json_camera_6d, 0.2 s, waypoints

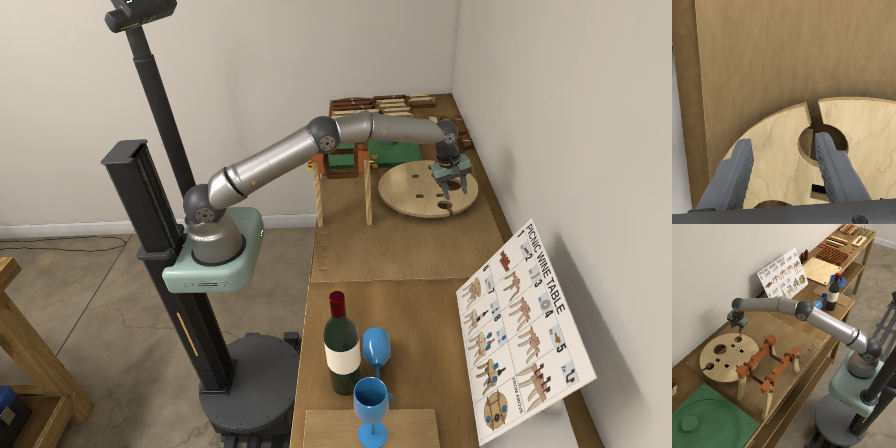R 385 -101 1413, 31 73 61, -94 32 11, 47. Base. Camera 929, -8 -78 -62
{"arm": {"position": [0.385, -0.101, 1.413], "rotation": [0.119, 0.610, -0.783, -0.942, 0.319, 0.106], "gripper": 0.047}, "base": [0.000, 0.000, 0.000]}

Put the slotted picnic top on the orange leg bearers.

{"arm": {"position": [0.387, -0.093, 1.419], "rotation": [0.118, 0.611, -0.783, -0.941, 0.320, 0.108], "gripper": 0.047}, "base": [0.000, 0.000, 0.000]}
